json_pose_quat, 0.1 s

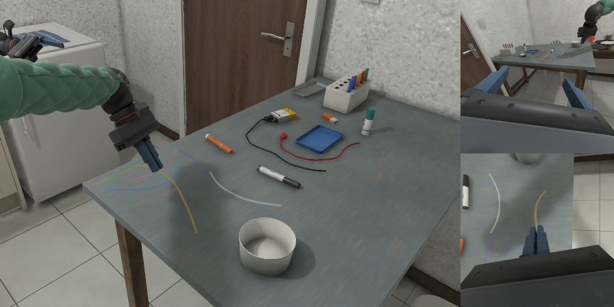R 757 -613 116, 11 -55 -83, -98 -18 -1, 3. L 870 49 195, 40 -91 -7, -86 -35 -36, 110. Camera 292 -1208 636, 66 52 -54, 64 -77 4
{"right": {"position": [0.757, -0.613, 0.116], "rotation": [0.185, 0.734, -0.612, 0.227], "gripper": 0.003}, "left": {"position": [0.870, 0.049, 0.195], "rotation": [0.260, 0.528, -0.507, 0.630], "gripper": 0.110}}

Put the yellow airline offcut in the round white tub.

{"right": {"position": [0.774, -0.649, 0.158], "rotation": [0.196, 0.689, -0.665, 0.212], "gripper": 0.000}}
